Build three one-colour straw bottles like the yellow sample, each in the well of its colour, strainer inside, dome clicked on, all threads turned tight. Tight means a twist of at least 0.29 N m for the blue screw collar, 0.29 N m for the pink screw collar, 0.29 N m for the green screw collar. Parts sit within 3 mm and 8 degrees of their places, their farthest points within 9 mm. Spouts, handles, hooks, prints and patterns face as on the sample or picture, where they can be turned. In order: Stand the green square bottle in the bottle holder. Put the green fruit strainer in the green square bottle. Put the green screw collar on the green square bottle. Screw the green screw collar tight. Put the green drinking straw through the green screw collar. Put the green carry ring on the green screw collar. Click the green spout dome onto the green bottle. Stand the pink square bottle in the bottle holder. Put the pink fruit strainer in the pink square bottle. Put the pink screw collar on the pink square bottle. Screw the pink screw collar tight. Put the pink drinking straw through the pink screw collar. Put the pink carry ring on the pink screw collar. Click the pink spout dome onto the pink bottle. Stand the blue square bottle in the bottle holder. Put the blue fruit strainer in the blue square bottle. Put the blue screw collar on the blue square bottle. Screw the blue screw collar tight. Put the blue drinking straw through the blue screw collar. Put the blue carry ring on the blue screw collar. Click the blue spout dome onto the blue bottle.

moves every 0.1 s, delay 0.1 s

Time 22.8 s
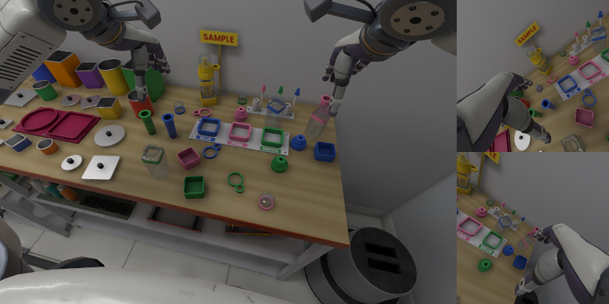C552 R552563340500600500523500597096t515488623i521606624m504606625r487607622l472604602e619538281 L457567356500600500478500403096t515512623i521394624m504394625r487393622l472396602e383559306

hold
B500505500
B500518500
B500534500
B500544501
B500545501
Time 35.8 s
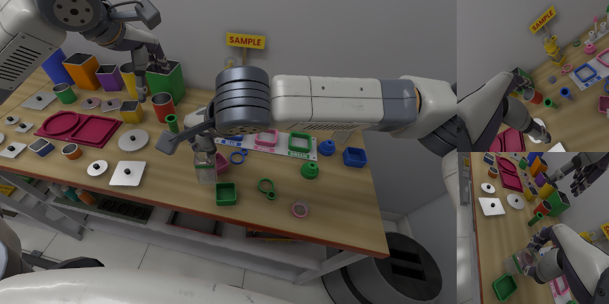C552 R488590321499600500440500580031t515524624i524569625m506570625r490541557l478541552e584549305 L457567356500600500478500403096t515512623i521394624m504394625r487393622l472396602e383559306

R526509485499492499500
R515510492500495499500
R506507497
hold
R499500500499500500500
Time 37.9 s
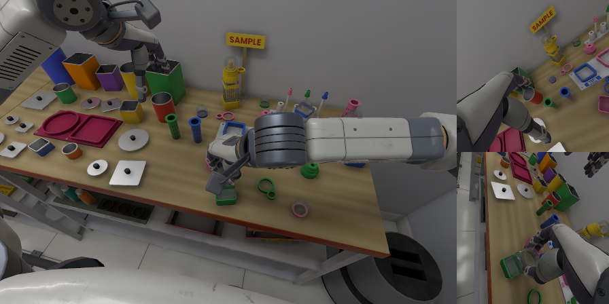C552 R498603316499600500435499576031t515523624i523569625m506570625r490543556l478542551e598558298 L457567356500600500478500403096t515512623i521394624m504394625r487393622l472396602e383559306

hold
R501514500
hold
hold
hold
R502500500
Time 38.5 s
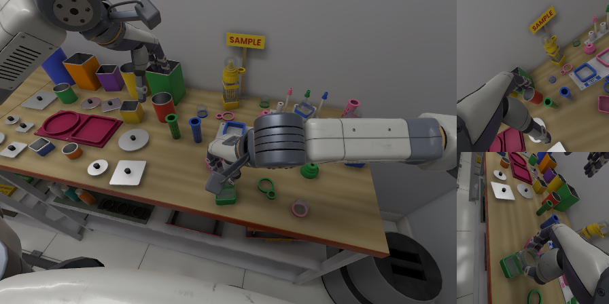C552 R497603316499600500435499576031t515523624i523569625m506570625r490543556l478542551e598558299 L457567356500600500478500403096t515512623i521394624m504394625r487393622l472396602e383559307

R505487503499501499500e504488499
R519480514500503500500e514482492
R534478526501506500500 Le500500500
R544484533500507500500
R547487536500507500500
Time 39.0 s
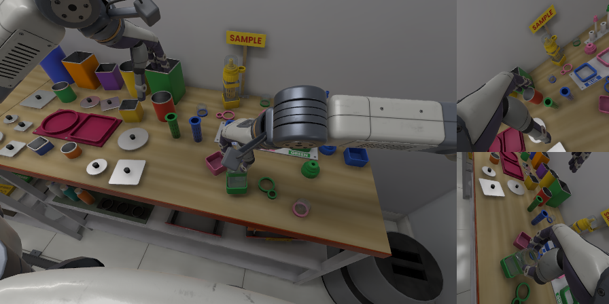C552 R507595323500600500439500579031t515523624i523569625m506570625r490543556l478542551e604552295 L457566356500600500478500403096t515512623i521394624m504394625r487393622l472396602e384559306

R547493536500507500500
R545493536500507500500
R546494537500507500500
R546494536500507500500
R547495536500507500500
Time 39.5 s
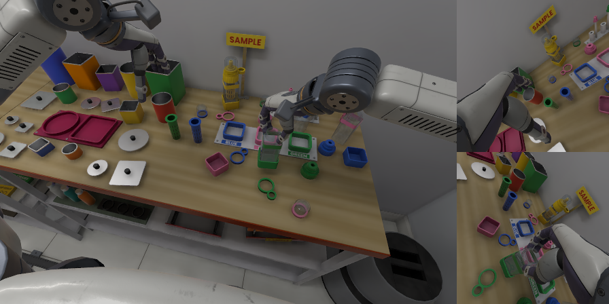C552 R530592341499600499449500586031t515523624i523569625m506570625r490543556l478542551e617551284 L457567356500600500478500403096t515512623i521394624m504394625r487393622l472396602e383559306

R546496535501507499500
R546498536501507499500
R545501535500507500500e506498494
R536506528500506500500e503501496
R526509520501504500500e501503499
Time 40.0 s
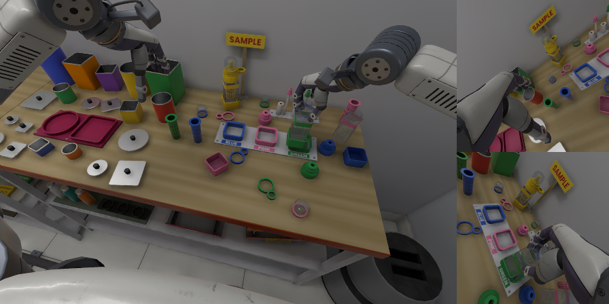C552 R554591359499600499460500592031t515523624i523569625m506570625r490543556l478542551e622551279 L457567356500600500478500403096t515512623i521394624m504394625r487393622l472396602e383559306

R513507510
R505503503500501500500
hold
hold
Rt502528491
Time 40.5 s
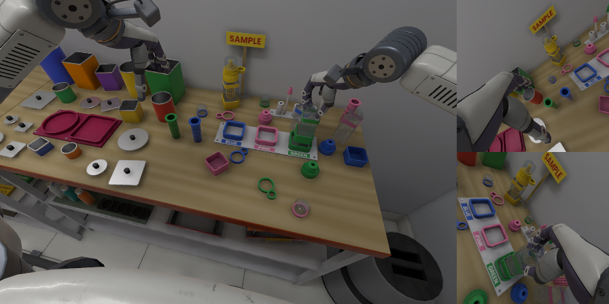C552 R559593363499600500463500593031t515523624i523569625m506570625r490543556l478542551e622552278 L457566356500600500478500403096t515512623i521394624m504394625r487393622l472396602e383558306

hold
hold
R500503501500498500500
R500506501500497500500
R501510501500497501500
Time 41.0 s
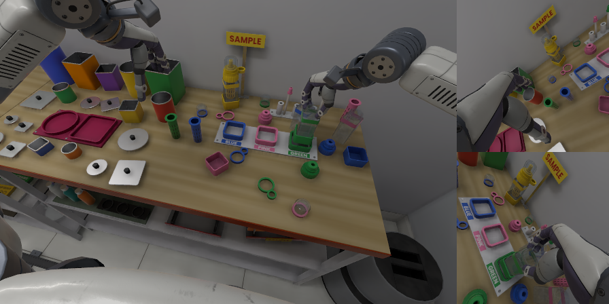C552 R559594363500600500461500592031t515523624i523569625m506570625r490543556l478542551e622552278 L457566356500600500478500403096t515512623i521394624m504394625r487393622l472396602e383558306

R500511500
R500512500500500500500
R500511500
R500509500
R500506500
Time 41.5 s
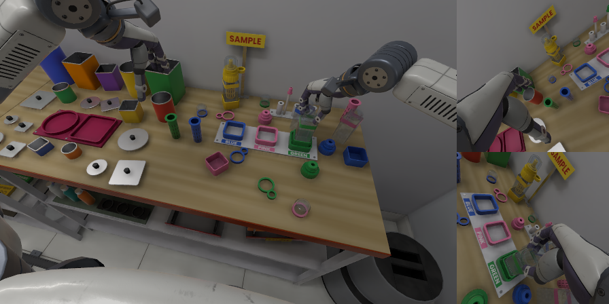C552 R559599364499600500460500592031t515523624i523569625m506570625r490543556l478542551e622555278 L457566356500600500478500403096t515512623i521394624m504394625r487393622l472396602e383558306

R500503500
hold
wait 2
Li501500500r500508501l500501501
Li502500500m501500500r500538496l502520507
Li502500500m502500500r502563471l505552498
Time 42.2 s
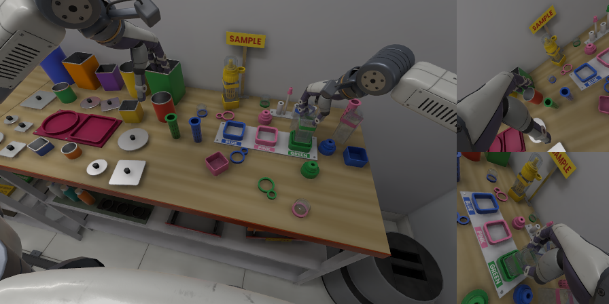C552 R559600364499600500460500592031t515523624i523569625m506570625r490543556l478542551e622555278 L457566356500600500478500403096t515512623i522395624m504394625r488399622l472397603e383558306

Lr502552451l507562471
Lr502525452l505540452
Lr501504474
Ll500499483
Ll501500498
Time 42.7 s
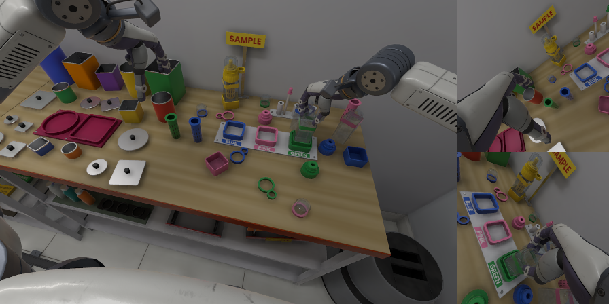C552 R559600364499600500460500592031t515523624i523569625m506570625r490543556l478542551e622555278 L457566356500600500478500403096t515512623i523394624m506394625r490460568l479462563e383558306

Rt501515497i499493498m500493498 L500505503500502500500t500489501i500515501m500512500r500500498l500500498
R500500500t501500500i500499500m500499500 L499515508501506500500t500488501
R500498500t500498500i500502500m500502500 L497526514501511500500t500486501i501512500m500512500r500500499l500499498
R499497500t500497500i500504500m500504500 L496534518501515499500t500488500i501511500m500512500
R500490500500499500500t500491500i500511500m500511500r500499502l500499501 L496539521502517499500t500488500i500510500m500512500
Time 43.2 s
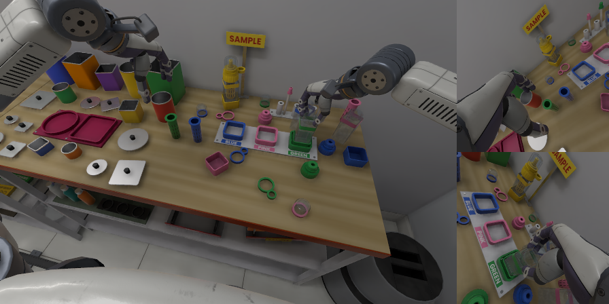C552 R559600363499600499460500592036t515521624i524571625m506572625r490543556l478542551e622555278 L457573360500600501467501406074t515498624i524410625m506407625r490460566l478461560e382561304

R500479499500498500500t500483500i500517500m500517500r500497503l501497503 L496541521502517499500t500495500i500505500m500510500
R506470494500496500500t500487500m500512500r500498506l501498505 L497542520502518499500t500496500i500503500
R513466484500492500500t500493500i500507500r500499504 L497543519502518499500t500501500i500501500m501500500e496508491
R522468474500489500500t500499500l500500502 L497539516502516499500t500490499i499506499m500504499r500500499l500500499
R528476466500488500500r500500502l500500502 L498532510502513499500t500497500i500501500m500501500r500499500l501500500
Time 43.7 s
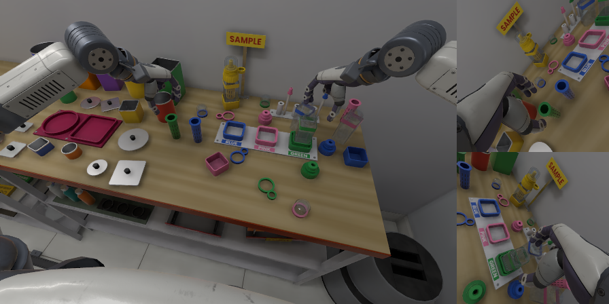C552 R562588359499600500452500588067t515505624i524588626m507588625r490540561l479539556e624552275 L455595370502600503440504420056t515490624i524419625m506418625r490460566l479461559e378567297

R531485462500488500500 L499522505501508499500t500489499i500505500m500506499r500500499l500500499
R531489461500488500500r500500502 L500509502t500502500i500498500m500499500r500500501l500500501
R532493461499488500500r500500502l501500502 L501501500501501500500i500498500
R532497460499488500500r500500502
R528503465499489500500r500500502 L500500500500500500500
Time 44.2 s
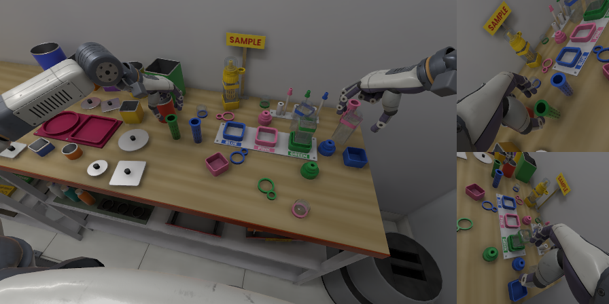C552 R578581340500600500435500576067t515506624i524588626m507588625r490540564l479539558e635551257 L455603372503600504432506427050t515485624i523421625m506420625r490460566l478461560e378569296

R521508474500492500500l500500501
R513510484500494500500
hold
hold
hold
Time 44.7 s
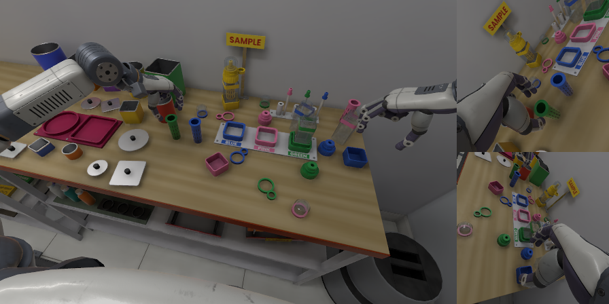C552 R586584330500600501427499568067t515506624i524588626m507588625r490540566l479539560e639553243 L455603372504600504432505427051t515486624i524420625m506420625r490460566l478461560e378569296

hold
L500510500t500495500i500505500m500504500
L500519500
L500520499t500495500i500505500m500504500
L500514500t500496500i500505500m500504500
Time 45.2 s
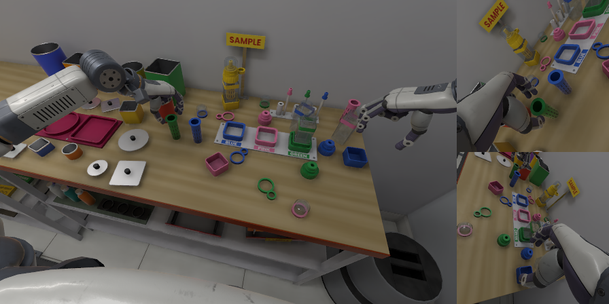C552 R586584330500600500427500568067t515506624i524588626m507588625r490540566l479539560e639553244 L455608372504600504432505427043t515482624i524424625m506423625r490460566l478461560e378570296

Lt500496500i500505500m500504500
L500502500i500505500m500504500
Lt500497500i500505500m500504500
Lt500497500i500505500m500504500
Lt500496500i500505500m500504500
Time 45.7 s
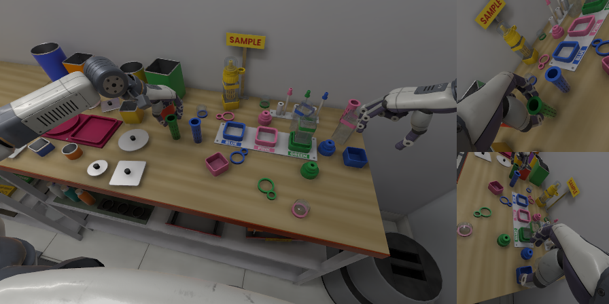C552 R586584330500600500427500568067t515506624i524588626m507588625r490540566l479539560e639553244 L455610372504600504432505427033t515478624i524431625m506430625r490460566l478461560e378571295

Lt500501500i500499500m500504500
Lm500504500
Lt500496499i500503499m501500500
Lt500490498i500506499m500501499r500500498l501500498
L500493500t500489498i499506499r500500497l501500497
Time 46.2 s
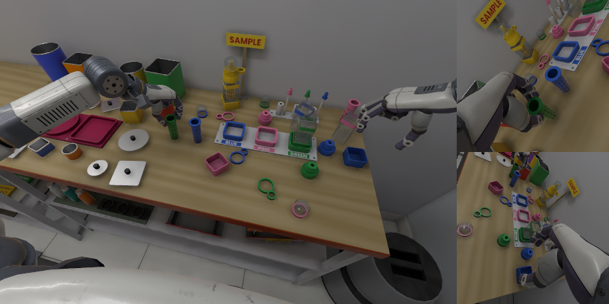C552 R586584330500600500427500568067t515506624i524588626m507588625r490540566l479539560e639553244 L455610372504600504432505427030t515478624i524433625m507432625r490460566l478461560e378571295

L500480500500501500500t501492499m500503499r500500497
L502464500500502500500i499505499m500503499r500500497l501500497
L505452500500504500500r500500497
L511446499500505500500r500500497l500500498
L519446498500505500500r500500497l500500498
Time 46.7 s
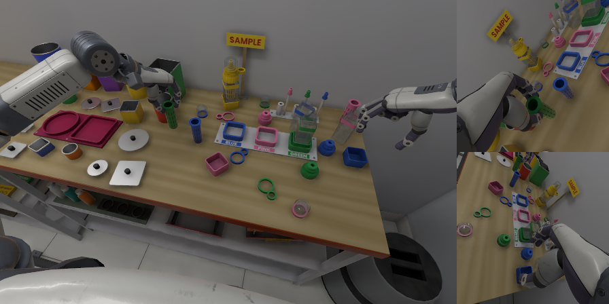C552 R586584330500600500427500568067t515506624i524588626m507588625r490540566l479539560e639553244 L456595372504600504429506429026t515475624i524434625m506433624r490460561l479461555e379569298

L531456497500504500500
L543469497499504500500r500499498l500499498e528495532
Re501495499 L552482496499504500500
L556490496500505500500
L557495494500505500500r499499499l500499499
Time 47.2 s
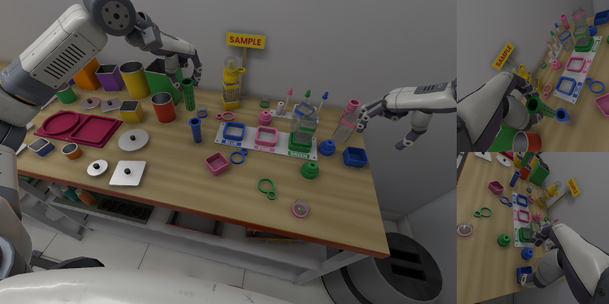C552 R586584330500600500427500568067t515506624i524588626m507588625r490540566l479539560e639552244 L476577370504600503424505435026t515475624i524434625m506433624r490459558l479460553e391566312

L557496495501505500500
L557496495501504500500
L557495495500504500500r500499499
L558495494500504500500
L558496494500505500500
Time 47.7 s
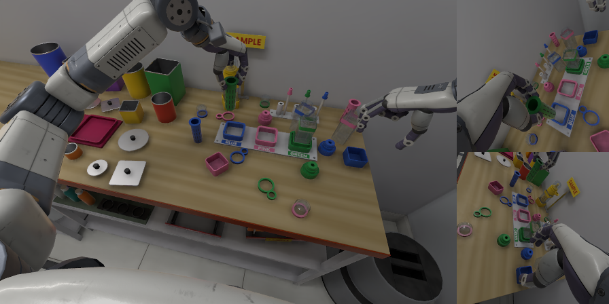C552 R586584330500600500427500568067t515506624i524588626m507588625r490540566l479539560e639551243 L505575368504600503419505441026t515475624i524434625m506433624r490458557l478459552e412566326

L557495495501505499500
L557496495500504499500
L556495495500504499500e546490509
L557495494500505500500e549486507
L556496495501504500500
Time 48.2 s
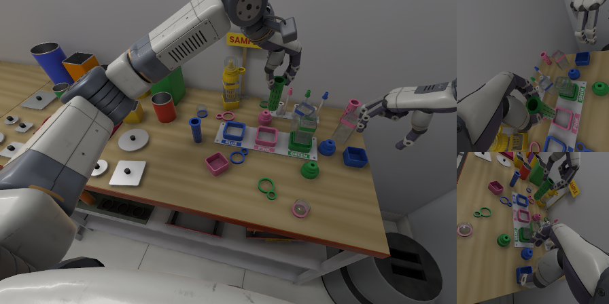C552 R586584330500600500427500568067t515506624i524588626m507588625r490540566l479539560e639551243 L534572365505600502415505448026t515475624i524434625m506433624r490458557l478459552e437563333

L557498495501504500500t502491499i499506499r500499499l500499499
L550504495501504499500t502490498m500503499
L537510496501503499500
L521513498500502499500t502489498i499508498m500505499
L508507500t501493499i500507499m500503500
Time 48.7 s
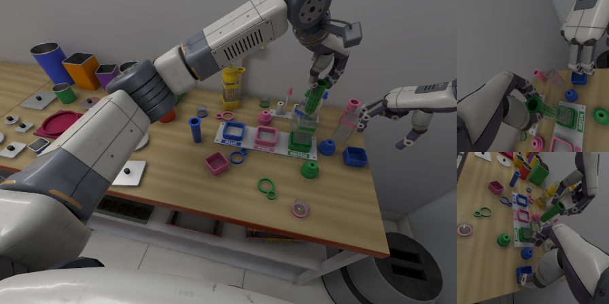C552 R586584330500600500427500568067t515506624i524588626m507588625r490540566l479539560e639551244 L558574363504600503411505454026t515474624i524434626m506433624r490457556l478458551e459559334

hold
Li499506498
Li499505498
L500501500
L500503500501500500500
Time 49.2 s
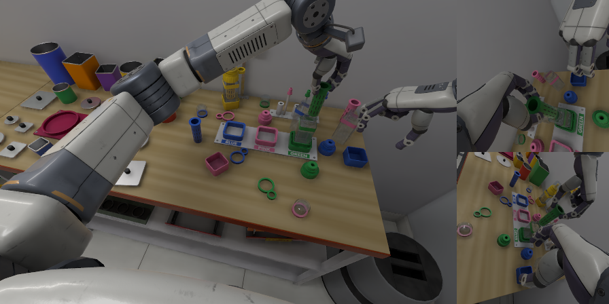C552 R586584330500600500427500568067t515506624i524588626m507588625r490540566l479539560e639551244 L559575363505600503411506454026t515475624i524435625m507434625r490457556l478458551e461560333

L499506499
L499506499
L500505500500500501500
L500507501
L500509500
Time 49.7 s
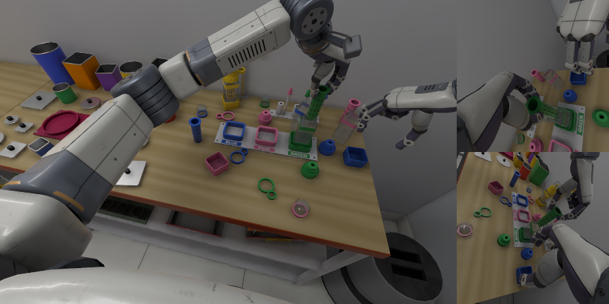C552 R586584330500600500427500568067t515506624i524588626m507588625r490540566l479539560e639551243 L559578363504600504411505455026t515475624i524435625m507434625r490457556l478458551e461561333

L500508500
hold
hold
hold
L500516500
L500531500
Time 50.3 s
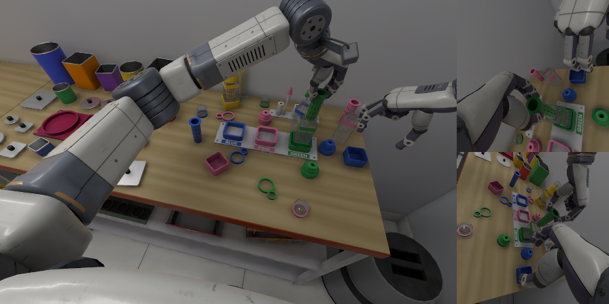C552 R586584330500600500427500568067t515506624i524588626m507588625r490540566l479539560e639551243 L559580363504600503411505455026t515475624i524435625m507434625r490457556l478458551e461562333

L499540500t502491498
L500535500
L500525500
L500514500
L500505500
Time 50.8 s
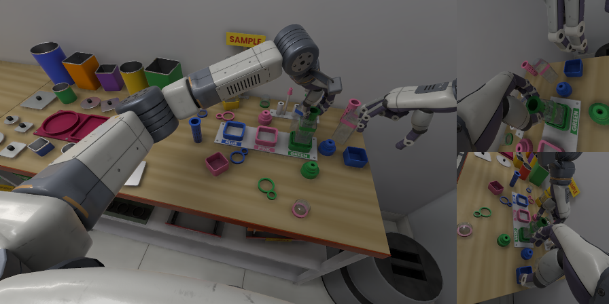C552 R586584330500600500427500568067t515506624i524588626m507588625r490540566l479539560e639551243 L559596363504600503411505455025t516475624i524435625m507434625r490457556l478458551e459572331

hold
hold
R493509502500497500500 L500503500t501496499i499503499m500501499e499497501
R484518504500494500500 L500504500t500501500i500501500m500501500
R475527506499491500500 L500503500t500502500i500498500m500498500
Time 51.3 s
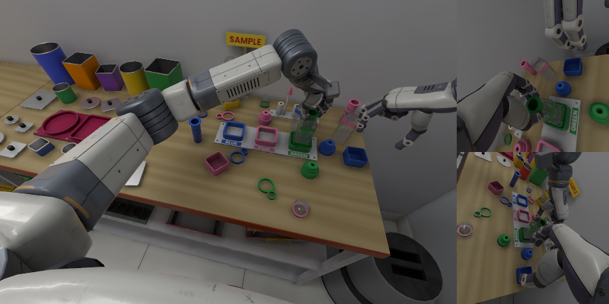C552 R585585331500600500426500567067t515506624i524588626m507588625r490540566l479539560e639552244 L559597363504600504411505455026t516475624i524435625m507434625r490457556l478458551e458572331

R470531507499489500500 L499500501t500504500i500496500m500495501
R468534508500488500500 L497489502500501500500t500510500i500487500m500487501r500501502l500501501
R468534508501489500500 L492476504500502500500t500514500i500485500m500482500r500502504l501502505
R469536506500489500500 L478469509499503500500t500508500i500490500m500489500r500501503l500501503
R472536505500489500500 L462471515499503501500m500497500r500501506l501502505
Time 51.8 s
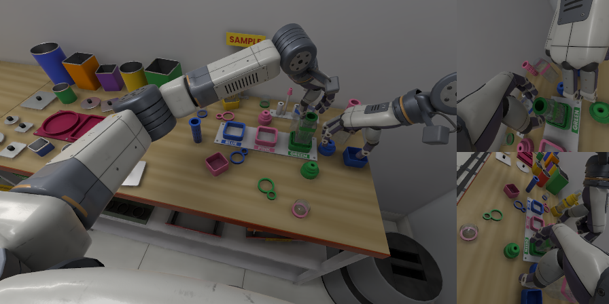C552 R570601334500600500415500553067t515506624i524588626m507588625r490540566l479539560e635558255 L558593363504600504410506456048t515485624i524422626m507422625r490458558l478459553e457570332

R479532505500490500500 L452478519499504501500t500499500
R487526504501492500500 L449484520499504501500r500501505l501501504
R494515501 L448490521499504502500r500500502
L448492520499504502500r500500502
R500500499500500500500 L448494520499504501500l500500501
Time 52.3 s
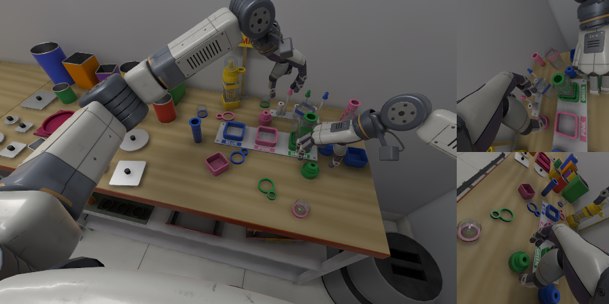C552 R561615336500600500408500539067t515506624i524588626m507588625r490540566l479539560e631565262 L535583372503600502408503462054t515488624i524419625m507419625r490460565l479461559e442566333

R500500500 L447496521499504501500i499500500e467495496
L446499522499504501500
L449501521499504502500
L458506517500504501500
L471509512500503501500
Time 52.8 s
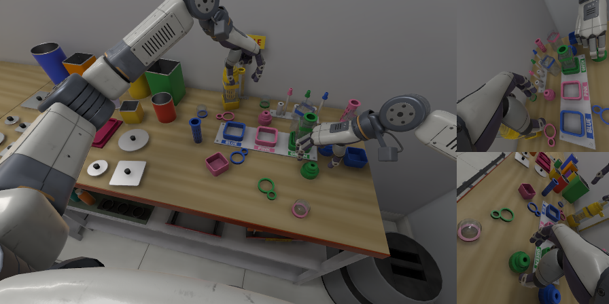C552 R561615336500600500408500539067t515506624i524588626m507588625r490540566l479539560e631565263 L508581383501600500405501468054t515488624i523419625m507419625r490460566l479461560e425565331

L485509506
hold
hold
hold
hold
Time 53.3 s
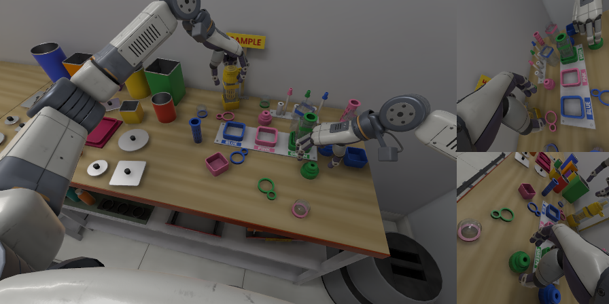C552 R561615336500600500408500539067t515506624i524588626m507588625r490540566l479539560e631565263 L500584386500600500404500471054t515488624i523419625m507419625r490460566l479461560e422566329

R500518500t500505500i500496500m500495500
R500534501e497511501
R500534500t500505500i500496500m500495500e497511501
R500521501t500505500i500496500m500495500e498506501
R500509500i500496500m500495500
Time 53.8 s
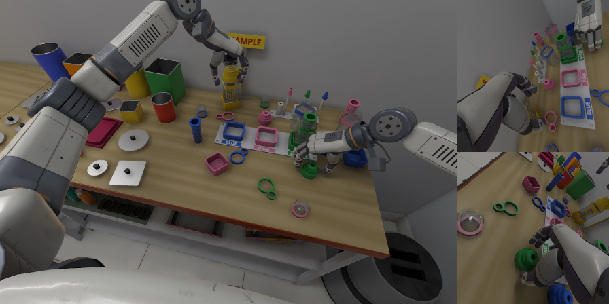C552 R561625336500600500408500539058t515510624i524584626m506583625r490540566l479539560e630568263 L500584386500600500404500471054t515488624i523419625m507419625r490460566l479461560e422566330

Rt500504500i500495500m500495500
Rt500504500i500495500m500495500
Rt500504500i500495500m500495500
R500501500t500499500i500495500m499500500
Ri500494500m500501500
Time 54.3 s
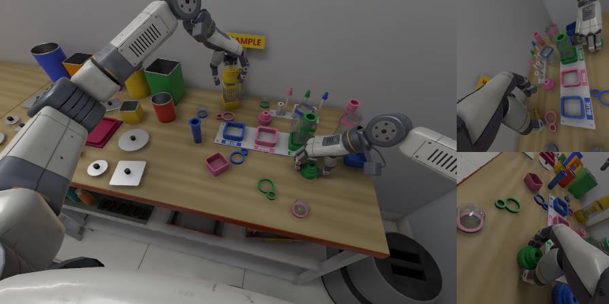C552 R561627336500600500408500539046t515515624i524577626m506576625r490540566l479539560e630569263 L500584386500600500404500471054t515488624i523419625m507419625r490460566l479461560e422566330

Rt500506499i500497499m500497499
R500500500t502522496i499492498m500490497r500500498l500501498
Rt503535491i498486496m500484495r500500497l501500497
R500494500500498500500t503536490i498483496m500484495r500500497l501500497
R500483500500496500500t503536490i498481496m499482495r500500497l501501497
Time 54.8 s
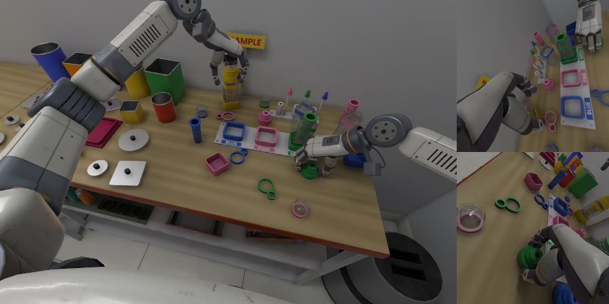C552 R561628336500600500408500539042t515517624i524574625m506574625r490540564l479539558e630569263 L500584386500600500404500471054t515488624i523419625m507419625r490460566l479461560e422566330

R500472501500492500500r500500497l501500498
R500465502500487500500r500500497l500500498
R499461503500484500500t504536489r500500497l500500498
R499460504500483500500
R499461506500482500500r500501497l500501498
